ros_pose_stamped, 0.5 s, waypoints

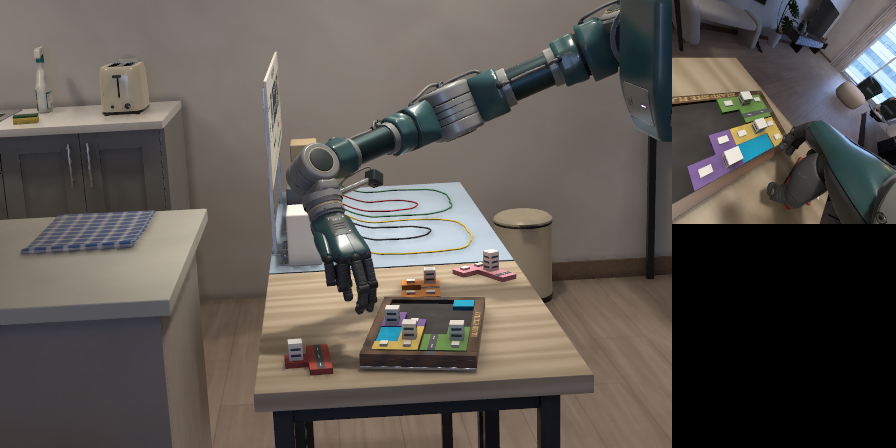R 568 63 84, -3 -2 -100, -37 93 -1, 49, tips 15 15 125, 23 79 125, 6 79 126, -10 40 66, -21 39 60. Base. Camera 599 1691 604, 0 -97 -24, -100 2 -5
pose: {position: {x: 0.5685, y: 0.0633, z: 0.0837}, orientation: {x: 0.189, y: -0.982, z: 0.007, w: 0.018}}
gripper: {position: 0.0487}
thumb: {thumb_x: 0.0153, thumb_y: 0.0149, thumb_z: 0.1246}
index: {index_x: 0.0234, index_y: 0.0786, index_z: 0.1254}
middle: {middle_x: 0.0064, middle_y: 0.0786, middle_z: 0.1255}
ring: {ring_x: -0.0099, ring_y: 0.0401, ring_z: 0.0658}
little: {little_x: -0.0211, little_y: 0.0395, little_z: 0.0596}
base: {forward: 0.0000, left: 0.0000, turn_left: 0.000}

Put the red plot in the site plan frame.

pose: {position: {x: 0.5988, y: 0.0798, z: 0.0812}, orientation: {x: -0.083, y: -0.996, z: 0.006, w: 0.014}}
gripper: {position: 0.0488}
index: {index_x: 0.0236, index_y: 0.0781, index_z: 0.1256}
middle: {middle_x: 0.0063, middle_y: 0.0785, middle_z: 0.1257}
ring: {ring_x: -0.0100, ring_y: 0.0398, ring_z: 0.0660}
little: {little_x: -0.0208, little_y: 0.0395, little_z: 0.0596}
